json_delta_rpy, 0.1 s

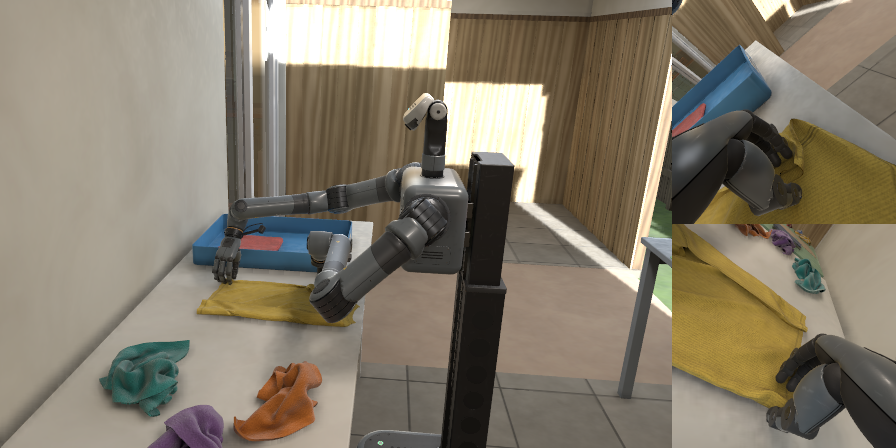R 683 -171 823, 0 3 -100, 19 98 3, 30, tips 17 24 123, 26 70 124, 6 70 124, -15 70 121. L 346 -122 823, 0 2 -100, 3 100 2, 32, tips 17 -23 124, 26 -71 124, 6 -71 125, -15 -71 121. Base. Camera 183 1628 1605, 8 -95 -30, -100 -9 3

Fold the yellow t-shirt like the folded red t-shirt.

{"right": {"position": {"x": -0.2, "y": -0.2, "z": -1.4}, "grip": 0.29, "thumb": {"thumb_x": -0.1, "thumb_y": 1.7, "thumb_z": -0.1}, "index": {"index_x": 0.3, "index_y": -1.1, "index_z": 0.0}, "middle": {"middle_x": 0.0, "middle_y": -2.0, "middle_z": 0.0}, "ring": {"ring_x": -0.2, "ring_y": -2.3, "ring_z": 0.0}}, "left": {"position": {"x": 0.1, "y": -0.5, "z": -1.8}, "grip": 0.31, "thumb": {"thumb_x": -0.1, "thumb_y": -1.5, "thumb_z": 0.0}, "index": {"index_x": 0.3, "index_y": 1.4, "index_z": 0.0}, "middle": {"middle_x": 0.0, "middle_y": 1.4, "middle_z": 0.1}, "ring": {"ring_x": -0.1, "ring_y": 2.1, "ring_z": 0.0}}}
